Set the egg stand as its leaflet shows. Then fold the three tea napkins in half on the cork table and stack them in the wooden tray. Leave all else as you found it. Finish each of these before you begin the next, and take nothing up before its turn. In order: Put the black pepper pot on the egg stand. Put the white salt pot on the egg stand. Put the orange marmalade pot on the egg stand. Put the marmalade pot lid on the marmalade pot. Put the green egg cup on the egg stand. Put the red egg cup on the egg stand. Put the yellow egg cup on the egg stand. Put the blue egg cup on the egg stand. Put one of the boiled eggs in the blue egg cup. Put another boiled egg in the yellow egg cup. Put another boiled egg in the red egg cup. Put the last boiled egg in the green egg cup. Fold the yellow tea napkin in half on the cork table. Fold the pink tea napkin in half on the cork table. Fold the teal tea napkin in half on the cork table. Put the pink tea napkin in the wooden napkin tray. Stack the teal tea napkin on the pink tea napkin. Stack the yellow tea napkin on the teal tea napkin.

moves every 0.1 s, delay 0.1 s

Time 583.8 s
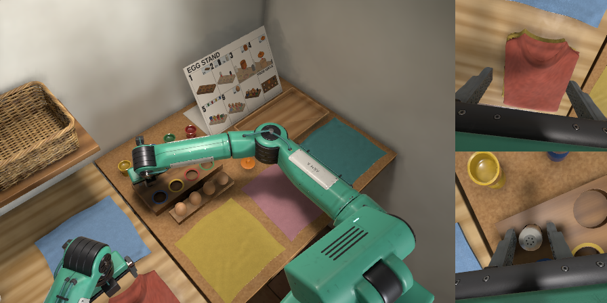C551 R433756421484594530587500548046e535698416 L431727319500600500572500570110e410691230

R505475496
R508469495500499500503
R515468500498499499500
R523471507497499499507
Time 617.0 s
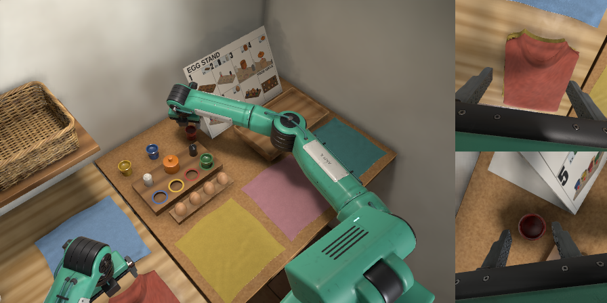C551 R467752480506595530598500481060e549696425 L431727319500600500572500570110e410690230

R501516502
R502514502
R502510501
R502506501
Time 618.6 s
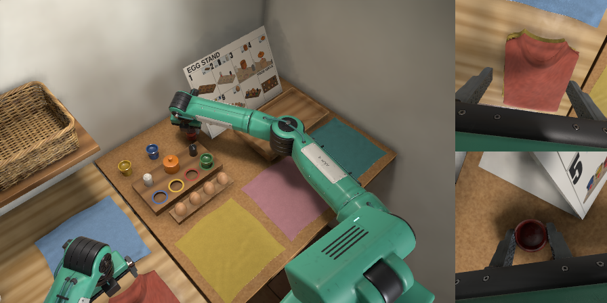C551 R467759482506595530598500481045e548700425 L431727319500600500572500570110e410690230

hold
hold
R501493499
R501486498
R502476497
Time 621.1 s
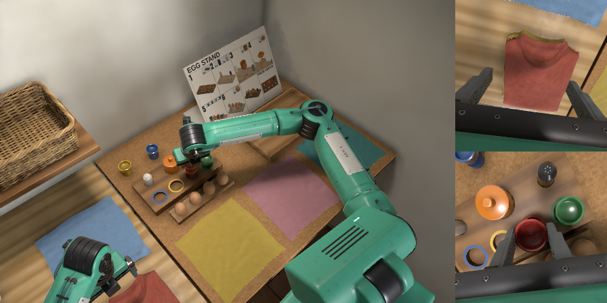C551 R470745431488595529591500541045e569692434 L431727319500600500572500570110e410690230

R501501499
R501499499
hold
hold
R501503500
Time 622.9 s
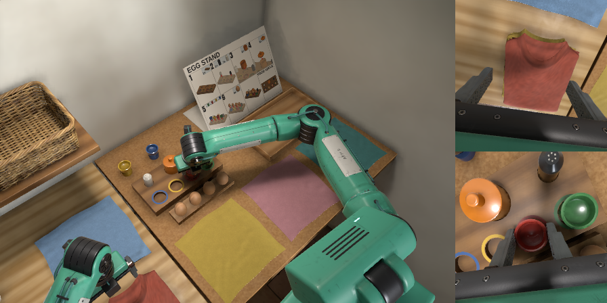C551 R470754430487595529591500541048e569696434 L431727319500600500572500570110e410690230

hold
hold
hold
R502493500
R502485499
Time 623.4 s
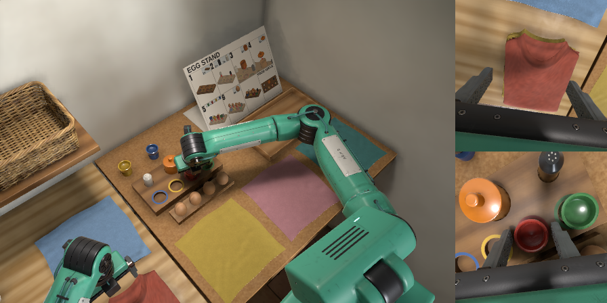C551 R470754430487595529591500541058e568696434 L431727319500600500572500570110e410690230

R502475498
R501469497500499500500
R493466499501496501500
R481470500502493502500
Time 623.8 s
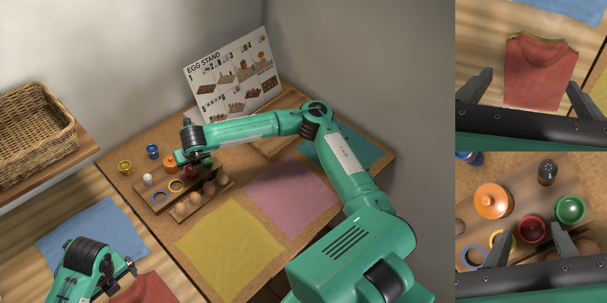C551 R470744430487595529591500542058e569692434 L431727319500600500572500570110e410690230

R468482502503489502500
R458494504503486502503
R452500505504484503500
R449500505504483504500
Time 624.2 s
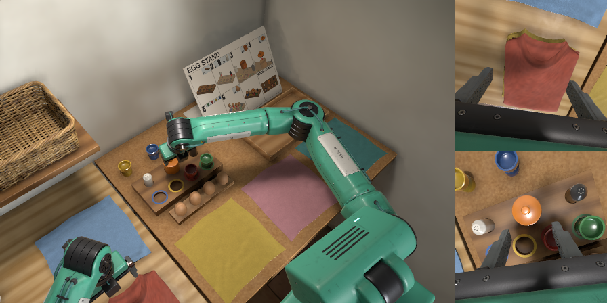C551 R453738431478593529581500559061e557689429 L431727319500600500572500570110e410690230

R449500504505483505500
R450500504505483505500
R451503505504484504500
R452506505504485504500
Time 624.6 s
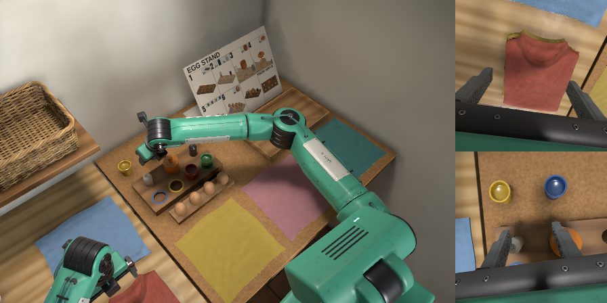C551 R434738433467590528566501575061e547690424 L431727319500600500572500570110e410690230

R457511505503490503500
R465516505502494502500
R474517505
R481515504
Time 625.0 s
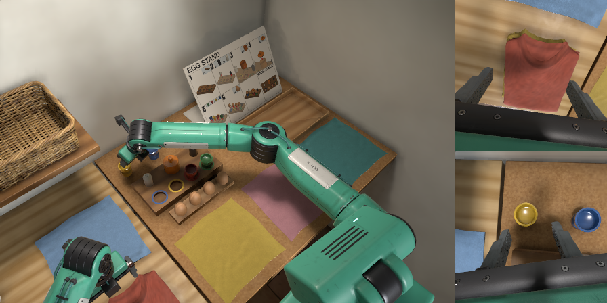C551 R416744435462589526556500583061e533694414 L431727319500600500572500570110e410690230

R488511503
R493507501
R498503501
hold
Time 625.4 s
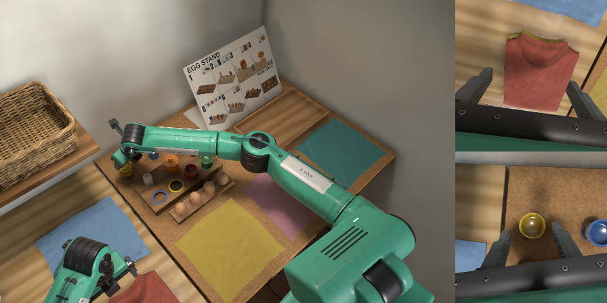C551 R411748435461588526556500583061e526697407 L431727319500600500572500570110e410690230

hold
hold
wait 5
R501503501
R500508501500500500497
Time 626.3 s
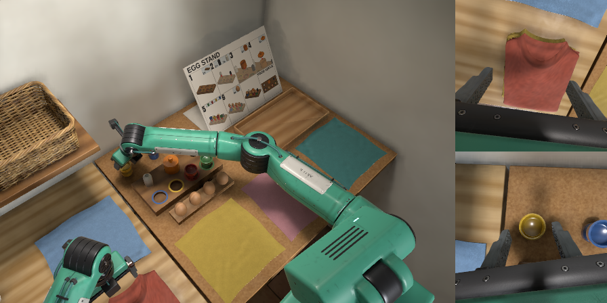C551 R411749436461588526556500583061e525698407 L431727319500600500572500570110e410690230

R498512502
R498514502
R498514502
R498513502
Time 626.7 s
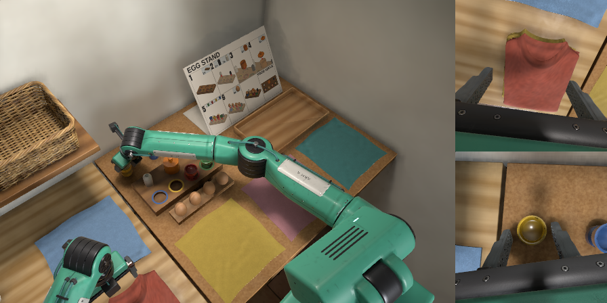C551 R410754437461588526556500583058e523700405 L431727319500600500572500570110e410690230

R499510502
R500507501
hold
R502500500
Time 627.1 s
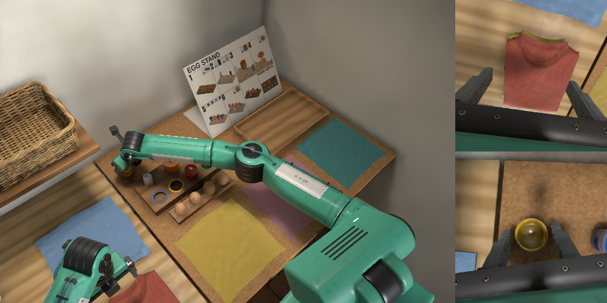C551 R409759438461588526556500583058e521703402 L431727319500600500572500570110e410690230

hold
R502499500500500500493
hold
R502498499500500501493
R502498499500500501493
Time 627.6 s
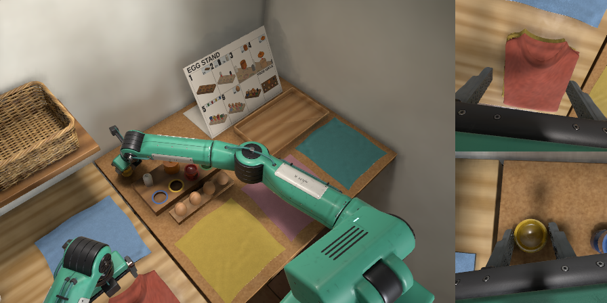C551 R409759438461588526556500583051e521703402 L431727319500600500572500570110e410690230

R502498500500500500493
hold
R502499499
R502499499500500500493
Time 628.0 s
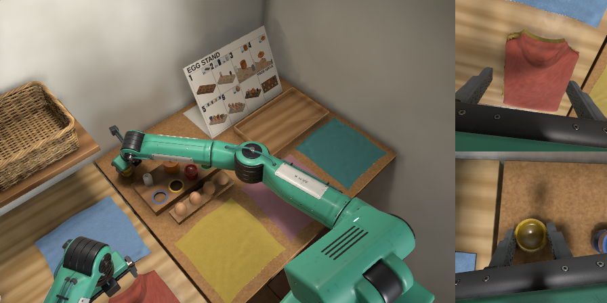C551 R409759438461588526556500583046e521703402 L431727319500600500572500570110e410690230

hold
hold
R504493500
R505487500
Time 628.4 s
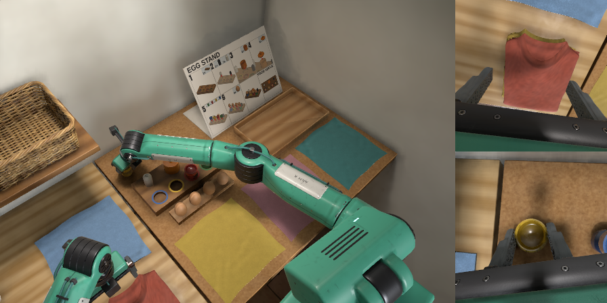C551 R409759438461588526556500583046e521703402 L431727319500600500572500570110e410690230

R507477500
R508470499
R511461500
R514456500
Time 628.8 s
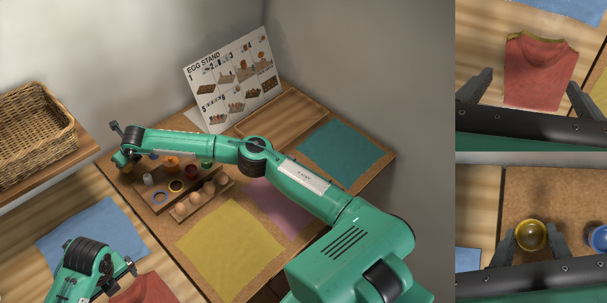C551 R410751438461588526556500583046e524699406 L431727319500600500572500570110e410690230

R522457496500501500500
R530464491500503500500
R539477485500505500500
R544489480500506500500
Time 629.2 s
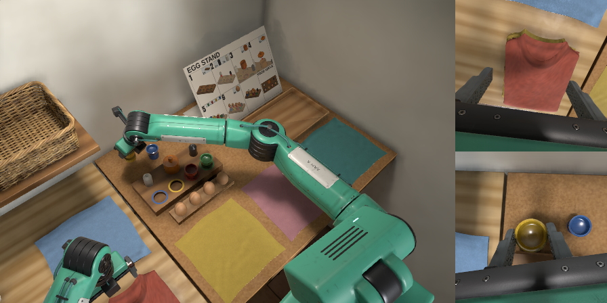C551 R418734436461588527557500582046e533690414 L431727319500600500572500570110e410690230

R547497477499506500500
R547499477499506500500
R547500477499507499500
R546501477500507499500
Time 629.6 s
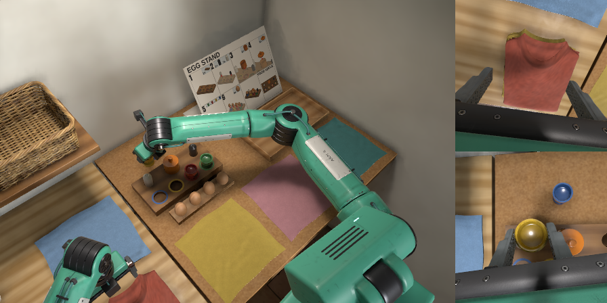C551 R437731428463588531564500577046e550686425 L431727319500600500572500570110e410690230

R542504479500506499500
R536509483499505500500
R523517490499503500500
R512525496
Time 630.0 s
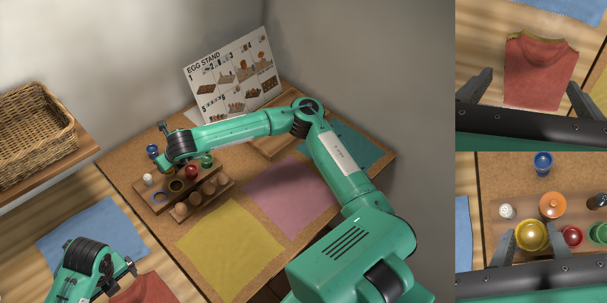C551 R454733420466588534571500571046e561686431 L431727319500600500572500570110e410690230

R505526499500501499500
R502522500
R502515500
R502510500
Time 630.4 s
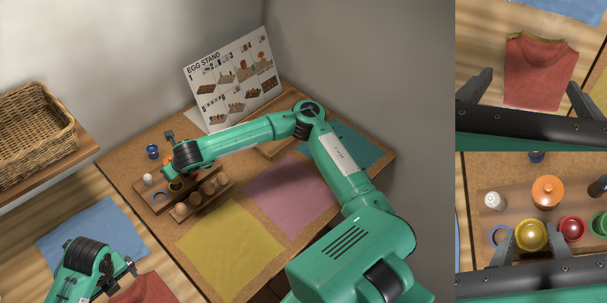C551 R457743419468588534572500570046e563690432 L431727319500600500572500570110e410690230

hold
hold
R501499499
hold
R501500500
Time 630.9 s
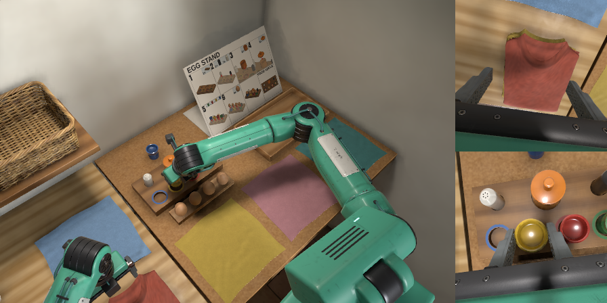C551 R457746419467588534572500570046e563692432 L431727319500600500572500570110e410690230

R501503500
R500506500
R500508500
R501509500
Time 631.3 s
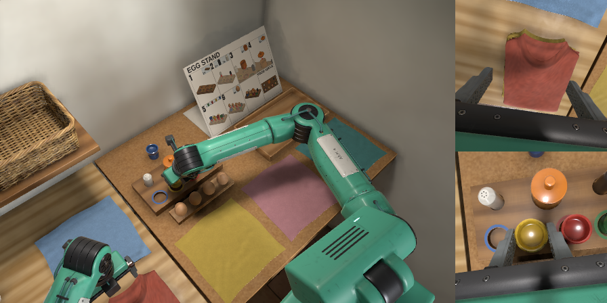C551 R457748419467588534572500570046e562692432 L431727319500600500572500570110e410690230

R502510500
R502509500
R501508500
R501506500
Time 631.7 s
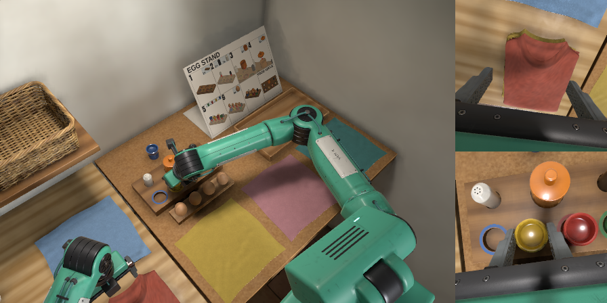C551 R457752419468588534572499570046e562695432 L431727319500600500572500570110e410690230

R501503499
hold
R501500500
hold
R501500500500500500513
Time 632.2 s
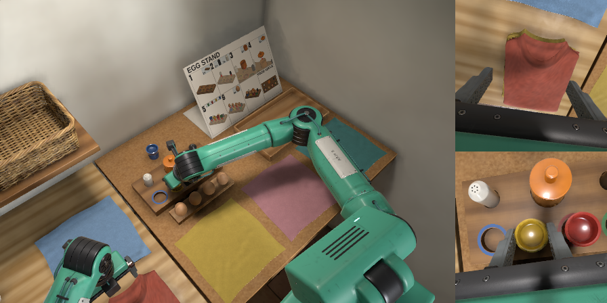C551 R457753419467588534572500570046e562696432 L431727319500600500572500570110e410690230

hold
hold
hold
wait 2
R501493499
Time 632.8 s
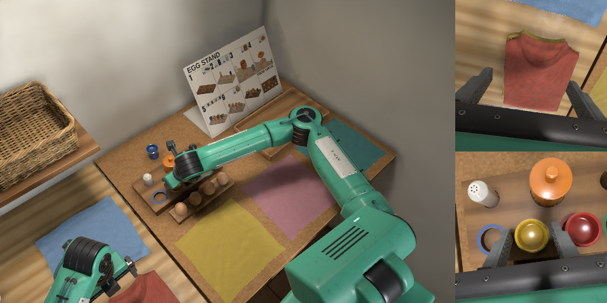C551 R457754419468588534572499570059e562696431 L431727319500600500572500570110e410690230

R502485499
R503474498
R502467500
R498465506499500500500
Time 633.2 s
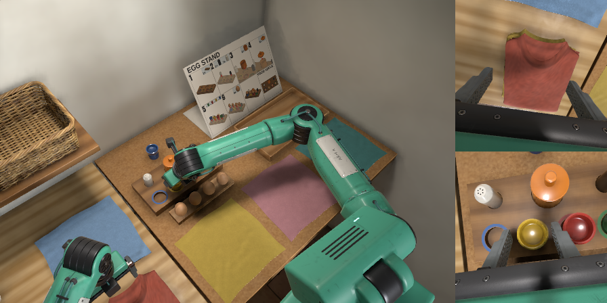C551 R457748418467588534572500570059e563693432 L431727319500600500572500570110e410690230

R493468514498500499500
R485481526497500498500
R479494537497500497503
R475501543497500497500
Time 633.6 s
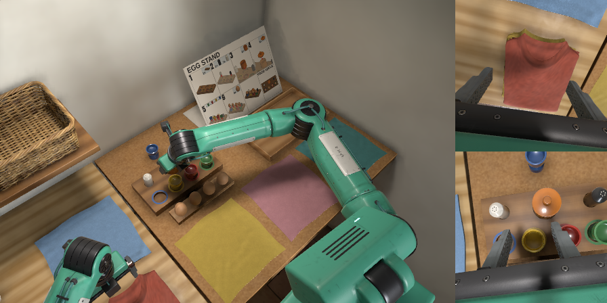C551 R453736424469589532572500570059e561687431 L431726319500600500572500570110e410690230

R474501544497500497500
R474501543497500497500
R475503540497500497500
R479510534498500498500
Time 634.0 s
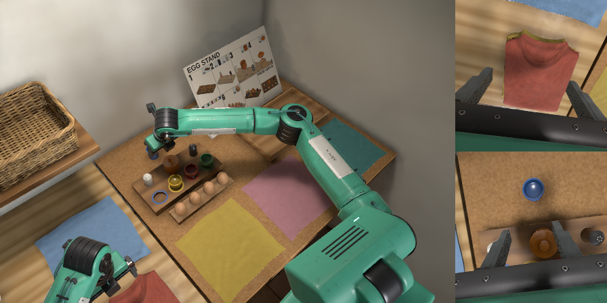C551 R442737442474593527572500570062e550689426 L431727319500600500572500570110e410690230

R483517527499500499500
R489521518
R493521510
R496517505
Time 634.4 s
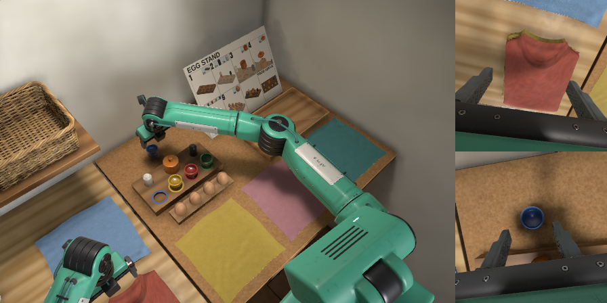C551 R434743454476594524572500570062e538693419 L431727319500600500572500570110e410690230

R498511503
R500505502
R501501500500500500500
hold
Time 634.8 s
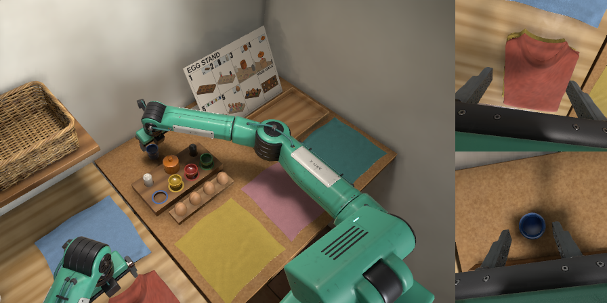C551 R432749456476594525572500570062e536696417 L431727319500600500572500570110e410690230

hold
R501503501
R501508501500500500497
R500513501
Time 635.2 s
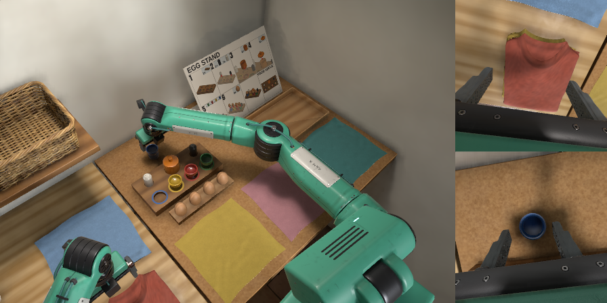C551 R432749456476594525572500570062e536696416 L431727319500600500572500570110e410690230

R500514502
R500514503
R501514502
R501511501
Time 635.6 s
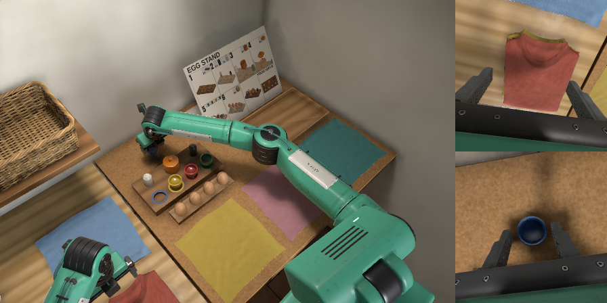C551 R432755457476594525572500570059e534699415 L431727319500600500572500570110e410690230

R501507501
hold
R501500499
R501499499500500500493
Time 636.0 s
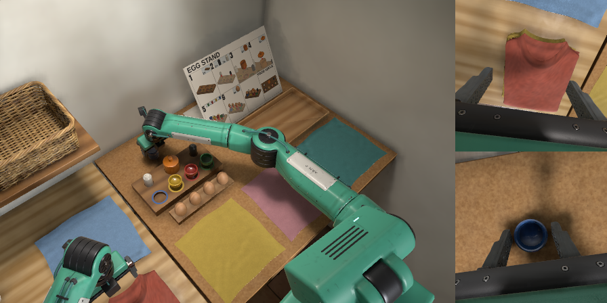C551 R431759457476594525572500570059e533701414 L431727319500600500572500570110e410690230

hold
R502499499500500500493
hold
R502499500500500501493
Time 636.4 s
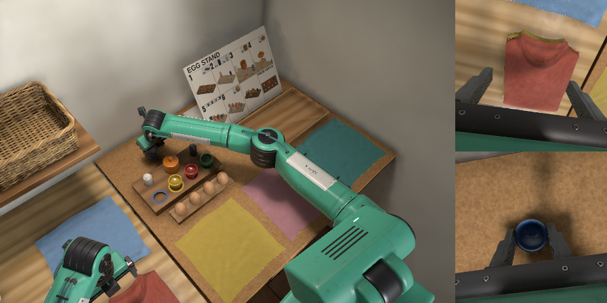C551 R431759457477594525572500570045e533701414 L431727319500600500572500570110e410690230

hold
R502499500500500500493
hold
hold
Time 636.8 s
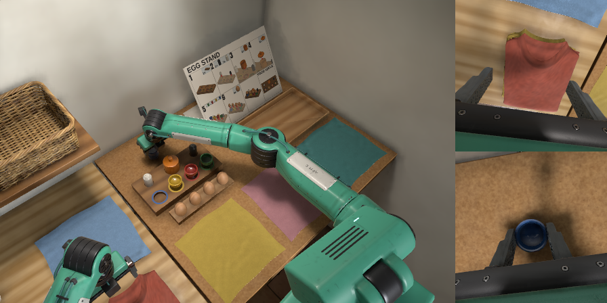C551 R431759457476594525572500570045e533701414 L431727319500600500572500570110e410690230

R502493499
R502486498
R503476497
R503468495
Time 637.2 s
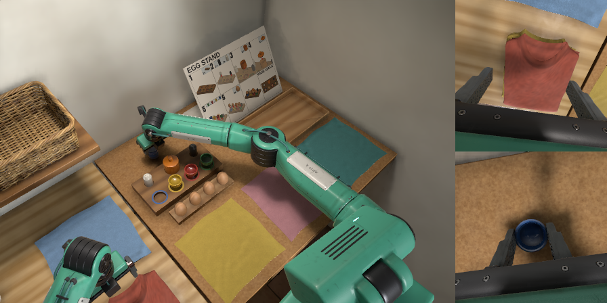C551 R431757457476594525572500570045e534700415 L431727319500600500572500570110e410690230

R503459494
R503454491
R506456482
R509463471
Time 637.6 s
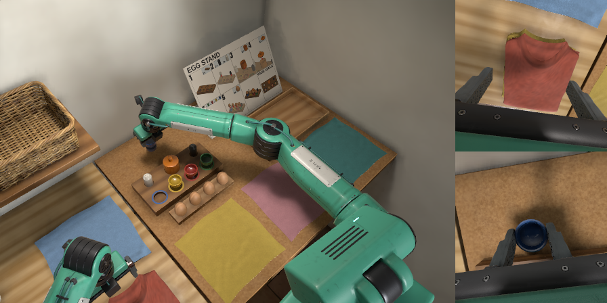C551 R432739454476594525572500570045e537689417 L431727319500600500572500570110e410690230

R512477461
R514490454
R514499450
R514501449
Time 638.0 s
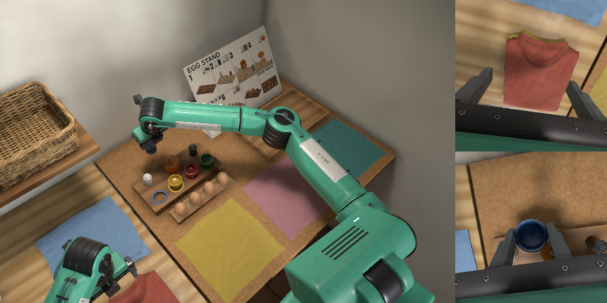C551 R436731440476594525572500570045e543685421 L431727319500600500572500570110e410690230

R514501449
R514501451e502504502
R513503455e501505501
R511508460
